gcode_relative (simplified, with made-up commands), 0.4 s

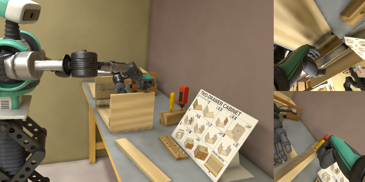R 653 3 233, 29 20 -94, 77 53 35, 0, tips 21 44 80, 17 49 125, 6 43 74, -10 40 66, -22 39 59. L 577 69 166, 5 -100 -1, -3 -1 100, 56, tips 15 -11 124, 21 -83 125, 4 -82 125, -13 -83 122, -27 -85 109. Base. Camera 202 -1262 646, 29 91 -30, 96 -29 5

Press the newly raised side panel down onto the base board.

T1 G91 G1 X-1.1 Y-0.6 Z17.5
T2 G91 G1 X0.0 Y0.0 Z0.0 A0.0 B0.0 C0.0 S55.8
M100 (base) -0.3 -0.1 0.0
